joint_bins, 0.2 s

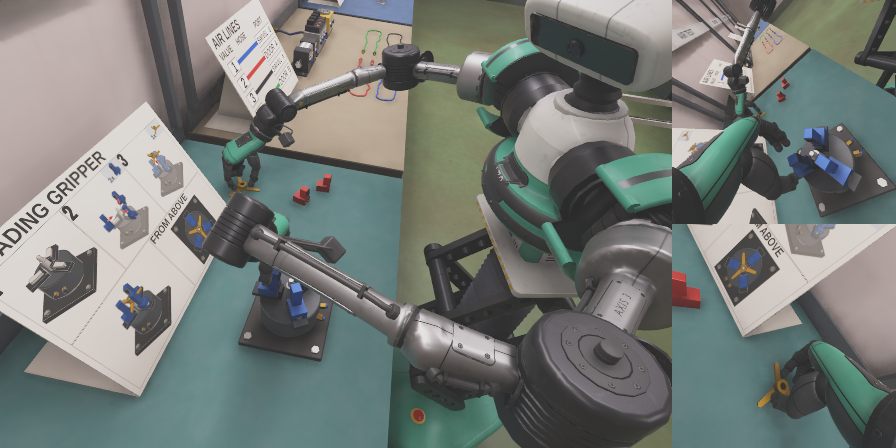R joints 81 45 -85 79 -109 45 -165, 639 -192 19, 1 1 -100, 92 40 1, 15, tips 15 26 125, 15 68 126, 6 43 74, -10 40 66, -22 39 60. L joints 107 51 -101 85 131 -69 -71, 519 164 149, 5 -3 -100, 11 99 -2, 41, tips 14 -19 124, 24 -75 125, 6 -75 125, -10 -41 61, -21 -39 55. Torso joints 255. Base. Camera 462 548 634, -7 -71 -70, -99 0 10

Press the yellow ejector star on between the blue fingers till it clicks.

128 128 128 128 128 128 128 38 128 128 128 128 128 128 128 128 128 128 128 128 128 128 128 130 128 129 128 129 126 128 110 128 128 128 128 128 128 128 128 128 128 128 129 128 128 128 128 128 128 128
